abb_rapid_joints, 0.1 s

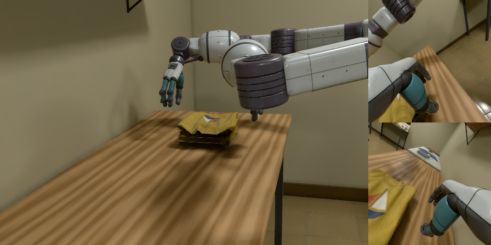R joints 110 30 -79 42 124 -76 -78, 938 -220 952, 2 13 -99, 11 98 13, 70, tips 22 13 153, 30 103 154, 6 103 154. L joints 108 34 -86 115 88 -56 -12, 572 -94 946, 1 0 -100, 1 100 0, 71, tips 21 -12 153, 30 -103 154, 5 -103 154. Torso joints 428. Base. Camera 355 1431 1325, 30 -92 -26, -95 -30 -4
T_ROB_R: MoveAbsJ [109.5,30.0,-79.2,42.2,123.5,-76.3,-77.9], vmax, fine, tool0;
T_ROB_R: g_MoveTo 70.3;
T_ROB_R: Set_thumb [21.5,12.6,153.4];
T_ROB_R: Set_index [29.6,103.3,154.5];
T_ROB_R: Set_middle [5.7,103.4,154.4];
T_ROB_L: MoveAbsJ [107.9,34.2,-85.9,115.2,88.2,-55.5,-11.9], vmax, fine, tool0;
T_ROB_L: g_MoveTo 70.8;
T_ROB_L: Set_thumb [21.3,-12.2,153.3];
T_ROB_L: Set_index [29.8,-103.3,154.4];
T_ROB_L: Set_middle [5.4,-103.4,154.5];
Set_torso [428.1];
Set_base [0.0,0.0,0.0];

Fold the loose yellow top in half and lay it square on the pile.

T_ROB_R: MoveAbsJ [109.7,31.8,-77.2,40.3,124.6,-79.7,-80.1], vmax, fine, tool0;
T_ROB_R: g_MoveTo 70.5;
T_ROB_R: Set_thumb [21.8,13.0,153.4];
T_ROB_R: Set_index [29.3,103.2,154.5];
T_ROB_R: Set_middle [5.7,103.6,154.4];
T_ROB_L: MoveAbsJ [109.3,37.4,-85.4,118.1,89.0,-56.1,-9.7], vmax, fine, tool0;
T_ROB_L: g_MoveTo 70.9;
T_ROB_L: Set_thumb [20.7,-11.8,153.3];
T_ROB_L: Set_index [29.8,-103.6,154.4];
T_ROB_L: Set_middle [5.5,-103.2,154.5];
Set_torso [429.3];
Set_base [-0.1,-0.1,0.0];
